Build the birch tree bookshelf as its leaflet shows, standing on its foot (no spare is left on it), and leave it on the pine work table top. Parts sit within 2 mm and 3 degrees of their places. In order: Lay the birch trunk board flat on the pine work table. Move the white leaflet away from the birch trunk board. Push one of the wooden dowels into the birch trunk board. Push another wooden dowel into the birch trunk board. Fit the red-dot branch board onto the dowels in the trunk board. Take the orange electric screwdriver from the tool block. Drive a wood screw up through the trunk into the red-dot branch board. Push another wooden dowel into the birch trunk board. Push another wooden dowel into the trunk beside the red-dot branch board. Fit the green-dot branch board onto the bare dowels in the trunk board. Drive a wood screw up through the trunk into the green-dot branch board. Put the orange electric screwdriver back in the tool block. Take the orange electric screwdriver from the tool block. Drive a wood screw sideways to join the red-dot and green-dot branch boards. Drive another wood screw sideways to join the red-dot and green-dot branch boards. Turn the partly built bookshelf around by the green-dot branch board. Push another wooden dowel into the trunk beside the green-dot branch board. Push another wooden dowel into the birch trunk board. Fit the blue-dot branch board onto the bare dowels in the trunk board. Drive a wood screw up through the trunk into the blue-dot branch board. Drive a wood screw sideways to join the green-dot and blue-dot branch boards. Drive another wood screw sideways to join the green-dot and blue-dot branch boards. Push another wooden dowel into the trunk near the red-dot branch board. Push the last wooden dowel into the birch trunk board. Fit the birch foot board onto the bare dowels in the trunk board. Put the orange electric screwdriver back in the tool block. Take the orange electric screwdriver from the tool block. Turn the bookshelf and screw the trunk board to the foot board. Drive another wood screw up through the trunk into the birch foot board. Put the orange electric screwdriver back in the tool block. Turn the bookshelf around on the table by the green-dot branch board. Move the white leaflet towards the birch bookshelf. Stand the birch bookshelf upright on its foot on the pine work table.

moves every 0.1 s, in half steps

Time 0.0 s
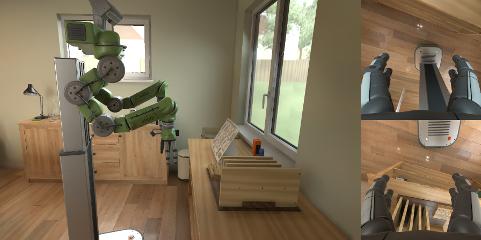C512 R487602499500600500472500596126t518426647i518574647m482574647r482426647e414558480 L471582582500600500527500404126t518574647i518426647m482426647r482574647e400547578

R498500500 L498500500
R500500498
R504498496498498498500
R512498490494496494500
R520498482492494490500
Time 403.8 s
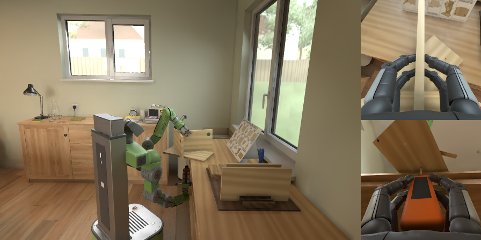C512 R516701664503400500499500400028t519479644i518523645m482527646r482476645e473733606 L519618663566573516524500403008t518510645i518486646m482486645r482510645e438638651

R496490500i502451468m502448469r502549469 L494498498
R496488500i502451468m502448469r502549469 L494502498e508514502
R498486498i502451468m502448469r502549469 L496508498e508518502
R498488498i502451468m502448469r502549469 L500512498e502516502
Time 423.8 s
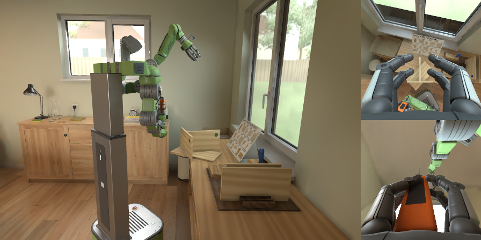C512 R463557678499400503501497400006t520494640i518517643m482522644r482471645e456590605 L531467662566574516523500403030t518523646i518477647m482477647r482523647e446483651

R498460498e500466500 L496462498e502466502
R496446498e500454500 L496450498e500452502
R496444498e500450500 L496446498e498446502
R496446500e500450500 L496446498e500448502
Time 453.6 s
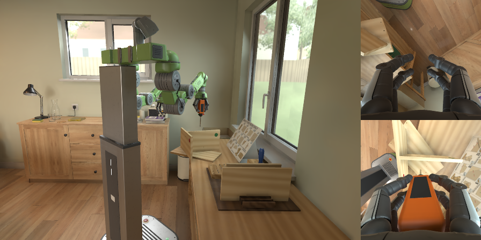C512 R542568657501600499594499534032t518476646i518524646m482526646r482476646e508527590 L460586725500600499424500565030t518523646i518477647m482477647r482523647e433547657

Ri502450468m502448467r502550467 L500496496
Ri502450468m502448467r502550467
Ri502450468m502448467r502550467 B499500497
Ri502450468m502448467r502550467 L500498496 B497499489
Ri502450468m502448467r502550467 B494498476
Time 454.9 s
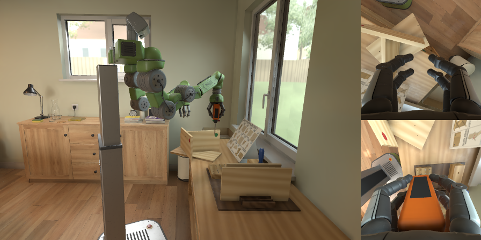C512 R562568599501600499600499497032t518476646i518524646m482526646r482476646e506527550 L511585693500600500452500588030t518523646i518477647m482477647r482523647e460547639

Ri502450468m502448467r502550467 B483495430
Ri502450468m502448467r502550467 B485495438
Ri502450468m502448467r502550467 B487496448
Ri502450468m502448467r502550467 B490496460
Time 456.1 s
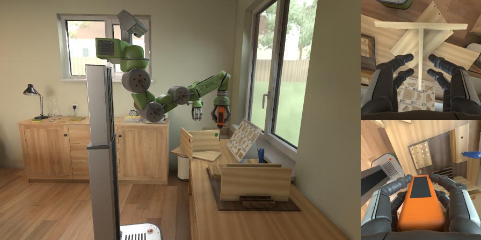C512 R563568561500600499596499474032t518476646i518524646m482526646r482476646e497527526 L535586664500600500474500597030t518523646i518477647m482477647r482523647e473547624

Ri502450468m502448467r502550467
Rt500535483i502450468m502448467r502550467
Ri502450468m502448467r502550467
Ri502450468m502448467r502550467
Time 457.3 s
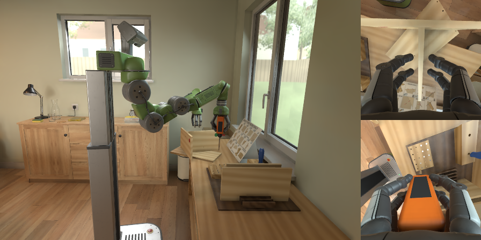C512 R563583561500600499596499474032t519476645i518524646m482526646r482475646e497541526 L535601664500600500474500597030t518523646i518477647m482477647r482523647e473561623

Ri502450468m502448467r502550467e504518502 L498512498
Ri502450468m502448467r502550467
Ri502450468m502448467r502550467
R498498498i502450468m502448467r502550467
Ri502450468m502448467r502550467
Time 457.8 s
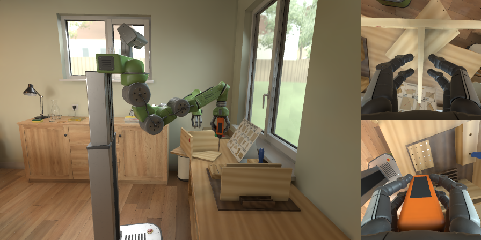C512 R563584561500600499596499474032t519476645i518524646m482526646r482475646e497543526 L535602664500600500474500597030t518523646i518477647m482477647r482523647e473563624

R500500498i502450468m502448467r502550467
R508516504i502450468m502448467r502550467 L496508494
R516534510i502450468m502448467r502550467 L496518492
R516548512i502450468m502448467r502550467 L496522494e496510496
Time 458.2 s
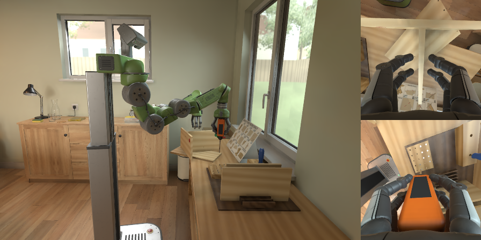C512 R565587562500600499596500474032t519477645i518524646m482526646r482475646e499545527 L535603663500600500474500597030t518523646i518477647m482477647r482523647e473565623

R510552508i502450468m502448467r502550467 L496518498e496502498
R496546498i502450468m502448467r502550467 L496510498
R484534490i502450468m502448467r502550467
R478518484i502450468m502448467r502550467
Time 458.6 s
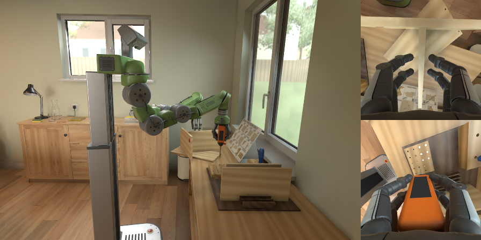C512 R566597563500600499596500474032t519477645i518524646m482526646r482475646e499552527 L535606663500600500474500597030t518523646i518477647m482477647r482523647e472565623

R478508482i502450468m502448467r502550467
R488500488i502450468m502448466r502550466
R496498494i502450468m502448466r502550466
Ri502450468m502448466r502550466
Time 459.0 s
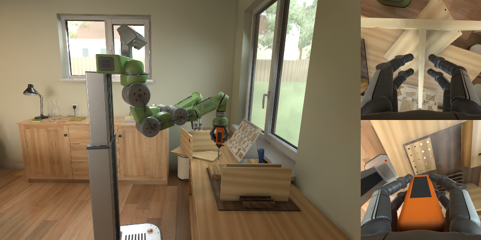C512 R563599561501600499596499474032t519477645i518524646m482526646r482475645e496554525 L534606663500600500474500597030t518523646i518477647m482477647r482523647e472565623

Ri502450468m502448467r502550467
Ri502450468m502448467r502550467
Ri502450468m502448467r502550467
Ri502450468m502448466r502550466 L496502498
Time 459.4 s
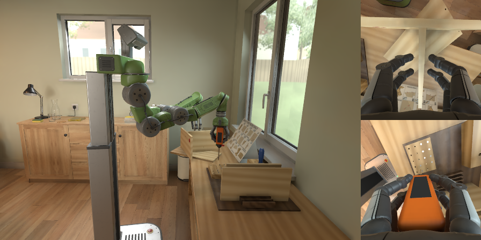C512 R563599561500600499596499474032t519477645i518524646m482526646r482475645e496554525 L535606663500600500474500597030t518523646i518477647m482477647r482523647e472565623

Ri502450468m502448466r502550466 L498514500
Ri502450468m502448466r502550466 L498524500
Ri502450468m502448466r502550466 L498528500
Ri502450468m502448466r502550466 L496530498
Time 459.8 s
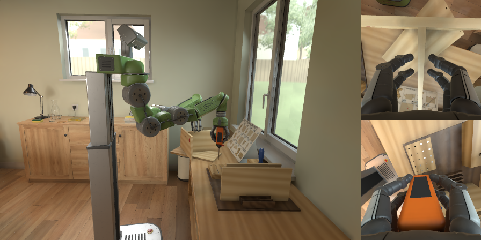C512 R563599561500600499596499474032t519477645i518524646m482526646r482475645e497554525 L535611664500600500474500597030t518523646i518477647m482477647r482523647e472568623

Ri502450468m502448466r502550466 L496526498
Ri502450468m502448466r502550466 L498520498
Ri502450468m502448466r502550466 L498512498
Ri502450468m502448466r502550466 L498504498
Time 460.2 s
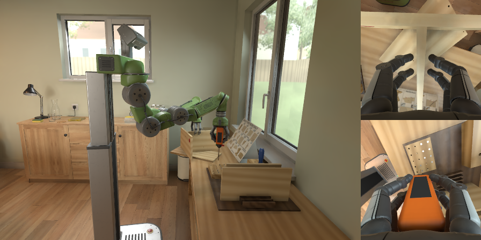C512 R563599561500600499596499474032t519477645i518524646m482526646r482475645e496554525 L535616664500600500474500597030t518523646i518477647m482477647r482523647e471571622

Ri502450468m502448466r502550466
Ri502450468m502448466r502550466
Ri502450468m502448466r502550466 Lt500498501i500503500m500503500r500497500
Ri502450468m502448466r502550466 Lt500496501i500505500m500505500r500494500
Ri502450468m502448466r502550466 Lt500496500m500505500
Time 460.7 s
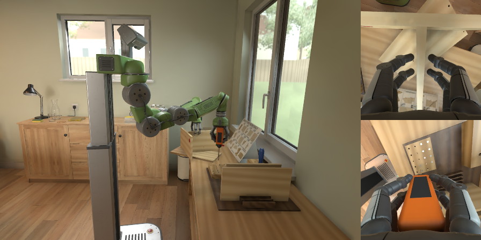C512 R563599561500600499596499474032t519477645i518524646m482526646r482475645e497554525 L534616664500600500474500597027t518521647i518479647m482479647r482521647e471571622

Ri503450468m502448466r502550466 Lt500494500i500505500m500505500r500494500
Ri503450468m502448466r502550466 Lt500494500i500505500m500505500r500494500
Ri503450468m502448466r502550466 Lt500495500i500505500m500505500r500494500
Ri503450468m503448466r502550466 Lt500494500i500505500m500505500r500494500
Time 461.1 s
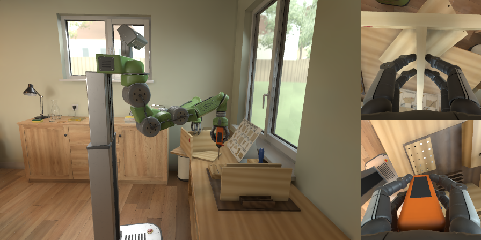C512 R563599561500600499596499474032t519477645i518524646m482526646r482475645e497554525 L534616664500600500474500597014t519515647i518484647m482484647r482514647e471571622

Ri503450468m503448466r503550466 Lt500494500i500505500m500505500r500494500
Ri503450468m503448466r503550466 Lt500493497i500510496m500510496r500489495
Ri503450468m503448466r503550466 Lt500479489i500530483m500531483r500469482
Ri503450468m503448466r503550466 Lt500468478i500546466m500546466r500455465
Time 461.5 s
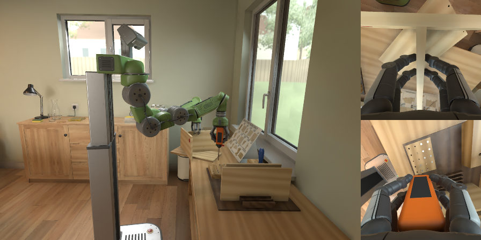C512 R563599561500600499596499474032t519477645i518524646m482526646r482475645e497554525 L534616664500600500474500597011t518512647i518486647m482486647r482512647e471571622

Ri503450468m503448466r503550466 Lt500464474i500549460m500549460r500451459
Ri503450468m503448466r503550466 Lt500465475i500548461r500452460
Rt498534483i503450468m503448466r503550466 L498496496t500466476m500548461
Ri503450468m503448466r503550466 Lr500453461
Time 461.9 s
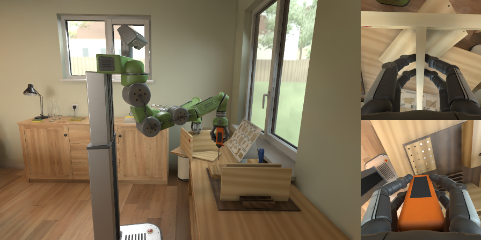C512 R563599561500600499596499474032t518476645i518524646m482526646r482476645e496554525 L534617664500600500474500597008t519511646i518487646m482487646r482511646e471572622

Ri503450468m503448466r503550466
Ri503450468m503448466r503550467
Ri503450468m503448466r503550467
Ri503450468m503448466r503550467 L498494496
Ri503450468m503448466r503550467 L498490498
Ri503450468m503448466r503550467 L498486496500496500500
Ri503450468m503448466r503550467 L498484496500492500500
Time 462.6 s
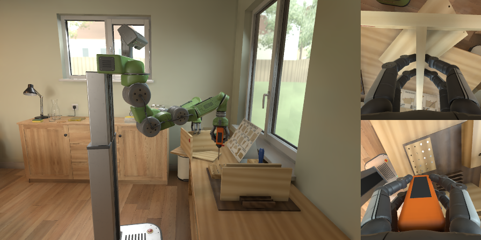C512 R563599561500600499596499474032t518476645i518524646m482526646r482476645e496554525 L534616664500600499473501596008t518511646i518487646m482487646r482511646e471571622

Ri503450468m503448466r503550467 L498482496502484498500
Ri503450468m503448466r503550467 L496480496502476498500
Ri503450468m502448466r502550467 L496480494502468500500
Ri503450468m502448466r502550467 L496482494500464500500
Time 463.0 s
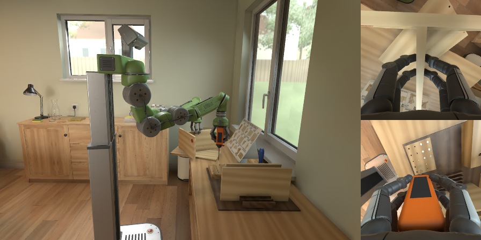C512 R563599561500600499596499474032t518476645i518524646m482526646r482476645e496554525 L534616663500600500456500590008t518511646i518487646m482487646r482511646e471570622

Ri503450468m502448466r502550467 L496484492500462498500
Ri503450468m502448466r502550467 L496486494500462498500
Ri502450468m502448466r502550467 L498484494500462500500
Ri502450468m502448466r502550467 L498486492500462500500
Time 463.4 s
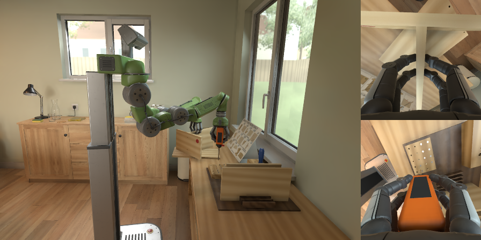C512 R563599561500600499596499474032t518476645i518524646m482526646r482476645e496554525 L534616663500600500433500574008t518511646i518487646m482487646r482511646e470569621

Ri502450468m502448466r502550467 L498484492500464500500
Ri502450468m502448466r502550467 L496476492500464500500
Ri502450468m502448466r502550467 L496474494500464498500
Rt500535483i502450468m502448466r502550466 L496480492500462498500
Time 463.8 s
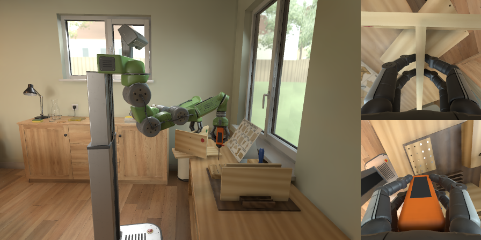C512 R563599561500600499596499474032t518476645i518524646m482526646r482476645e496554525 L534614662500600500416500553008t519511646i518487646m482487646r482511646e470566620

Ri502450468m502448466r502550466 L496488492500462500500
Ri502450468m502448466r502550467 L498486492500466500500
Ri502450468m502448466r502550467 L498488492500472500500
Ri502450468m502448466r502550467 L498492494500478498500
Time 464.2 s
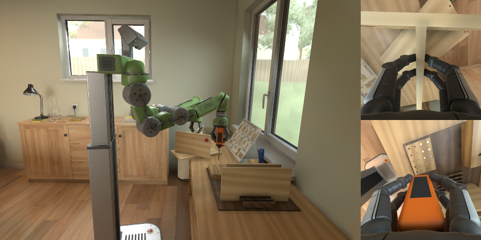C512 R563599561500600499596499474032t519477645i518524646m482526646r482476645e496554525 L534615661500600500405500532008t519511646i518487646m482487646r482511646e469565620

Ri502450468m502448466r502550466 L496494494500486498500
Ri502450468m502448466r502550467 L496494496500492500500
Ri502450468m502448466r502550467 L496492496
Ri502450468m502448466r502550467 L498492496
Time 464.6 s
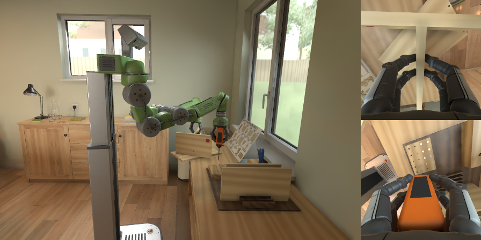C512 R563599561500600499596499474032t519477645i518524646m482526646r482475645e496554525 L534616661500600500404500527008t519511646i518487646m482487646r482511646e469565620

Ri502450468m502448466r502550467 Le504506502
Ri502450468m502448466r502550467
R496496496i502450468m502448466r502550467
Ri502450468m502448466r502550467
R496498496i503450468m502448466r502550467
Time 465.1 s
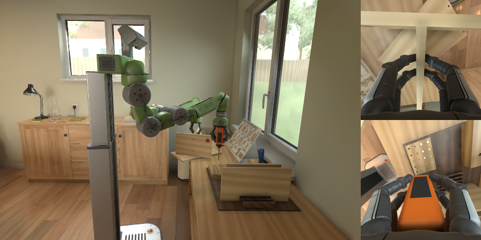C512 R563599561500600499596499474032t519477645i518524646m482526646r482475645e496554525 L534616661500600500404500527008t519511646i518487646m482487646r482511646e469566620

R496508496i503450468m502448466r502550467 L496492496
R496520496i503450468m502448466r502550467 L496496496
R496528496i503450468m502448466r502550467 L496502496
R498530496i503450468m502448466r502550467 L496508496
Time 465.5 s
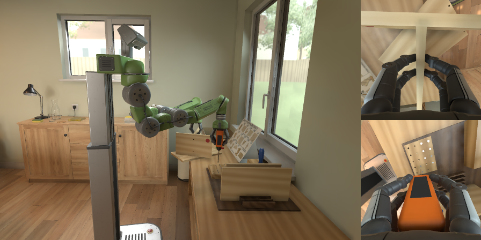C512 R563604561500600499596499474032t519477645i518524646m482526646r482475645e496557525 L534617661501600500404501527008t519511646i518487646m482487646r482511646e469566620

R498532498i503450468m502448466r502550467 L496514496
R498530498i503450468m503448466r503550467 L496520496
R498526500i503450468m503448466r503550467 L496526496
R500520500i503450468m503448466r503550467 L496530496
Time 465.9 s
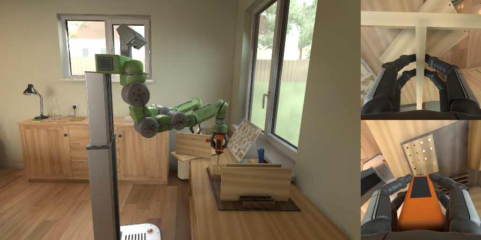C512 R563611560500600499596499474032t519477645i518524646m482526646r482475645e496561525 L534617661501600501404501527008t519511645i518487645m482487646r482511646e469567620

R502514500i503450468m503448466r503550467 L496536498
R502506502i503450468m503448466r503550467 L496540498
R502502502i503450468m503448466r503550467 L496542498
Ri503450468m503448466r503550467 L496544498
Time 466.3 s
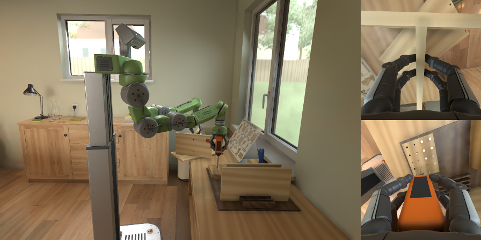C512 R562612560501600499596499474032t519477645i518524646m482526646r482475645e496562525 L535617661502600501404501527008t519511645i518487645m482487645r482511646e470567620

Rt498534484i503450468m503448466r503550467
Ri503450468m503448466r503550467 Li500547463m500547463
Ri503450468m503448466r503550467
Ri503450468m503448466r503550467
Ri503450468m503448466r503550466
Ri503450468m503448466r503550466
R504500506i503450468m503448466r503550466
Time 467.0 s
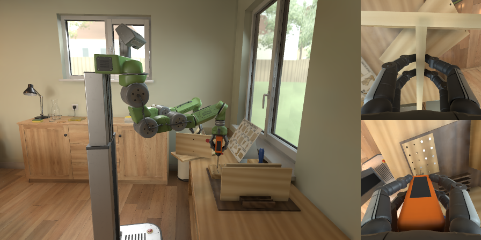C512 R562612560501600499596499474032t518476646i518524646m482526646r482476645e496562525 L535617661502600501404501527008t519511645i518487645m482487645r482511646e470567620

R506500508i503450468m503448466r503550466
R508500510i503450468m503448466r503550466
Ri503450468m503448466r503550466
R504500506i503450468m503448466r503550466
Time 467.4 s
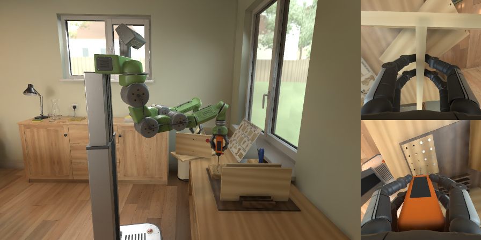C512 R563612561501600499596499474032t518476646i518524646m482526646r482476645e497562525 L535617661502600501404501527008t519511645i518487645m482487645r482511646e470567620

Ri503450468m502448466r502550467
Rt500535483i503450468m502448466r502550467
Ri503450468m502448466r502550466
R504502506i503450468m502448466r502550466
R504506506i503450468m502448466r502550466
